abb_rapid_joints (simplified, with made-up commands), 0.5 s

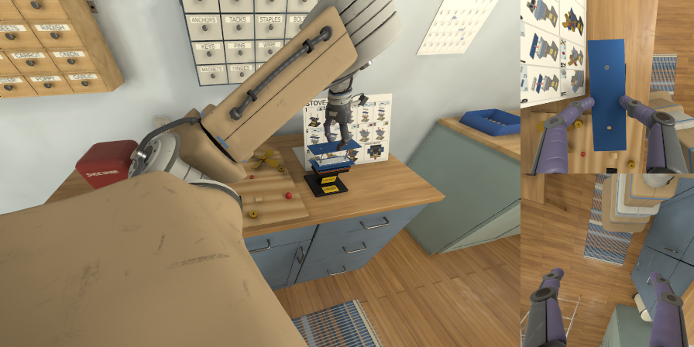R joints 134 27 -94 120 -83 41 95, 295 -182 255, 0 0 -100, 0 100 0, 126, tips 0 -74 146, 0 74 147. L joints 125 -3 118 75 71 27 -80, 495 428 203, 23 -3 -97, -16 -99 -1, 37, tips 0 27 146, 0 -27 146. Torso joints 540. Base. Head 65 42. Camera 55 76 521, 31 67 -67, 91 -42 0
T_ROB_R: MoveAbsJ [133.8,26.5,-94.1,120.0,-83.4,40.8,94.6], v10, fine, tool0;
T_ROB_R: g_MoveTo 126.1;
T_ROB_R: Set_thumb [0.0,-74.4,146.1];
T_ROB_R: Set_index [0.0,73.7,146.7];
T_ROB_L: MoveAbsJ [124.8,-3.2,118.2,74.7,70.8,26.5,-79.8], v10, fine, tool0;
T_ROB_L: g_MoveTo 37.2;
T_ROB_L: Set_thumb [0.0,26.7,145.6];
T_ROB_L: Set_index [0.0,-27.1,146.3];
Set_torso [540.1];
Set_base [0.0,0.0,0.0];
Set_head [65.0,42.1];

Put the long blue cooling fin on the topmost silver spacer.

T_ROB_R: MoveAbsJ [133.8,26.6,-94.0,120.1,-83.4,40.8,94.7], v10, fine, tool0;
T_ROB_L: MoveAbsJ [123.0,-2.2,119.5,72.9,70.7,23.9,-81.7], v40, fine, tool0;
T_ROB_L: g_MoveTo 22.1;
T_ROB_L: Set_thumb [0.0,11.7,140.6];
T_ROB_L: Set_index [0.0,-5.1,138.2];
